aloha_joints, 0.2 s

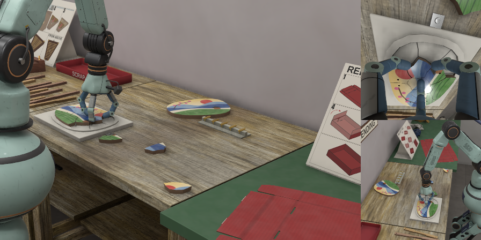R joints -24 32 122 0 23 -141, 335 175 27, -8 2 -100, -96 27 8, 46, tips 0 -31 133, 26 16 133, -27 16 133. Torso joints 277. Base. Camera -548 -1307 660, 60 72 -35, 77 -64 1
[-0.415, 0.551, 2.122, -0.002, 0.409, -2.453, 0.32, 0.000, -0.031, 0.133, 0.026, 0.016, 0.133, -0.027, 0.016, 0.133, 0.277, 0.000, 0.000, 0.000]

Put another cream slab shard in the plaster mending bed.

[-0.414, 0.531, 2.127, -0.001, 0.422, -2.454, 0.32, 0.000, -0.031, 0.133, 0.026, 0.016, 0.133, -0.027, 0.015, 0.133, 0.277, 0.000, 0.000, 0.000]
